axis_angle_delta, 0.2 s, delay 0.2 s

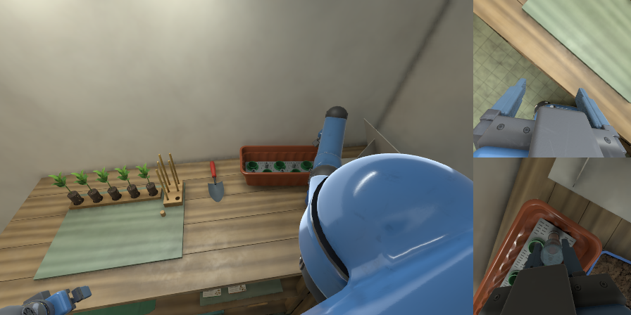R 391 -825 159, 2 -25 -97, -100 -8 0, 36. L 469 221 148, 43 0 -91, 0 -100 0, 94. Base. Camera 95 -52 792, 57 -45 -68, -62 -78 0

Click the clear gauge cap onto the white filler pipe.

right position: 0.1 0.0 -0.5; rotation: 0.45 0.61 0.65 0.5; gripper: 5.4
left position: 0.0 0.0 0.0
base: 0.0 0.0 0.0
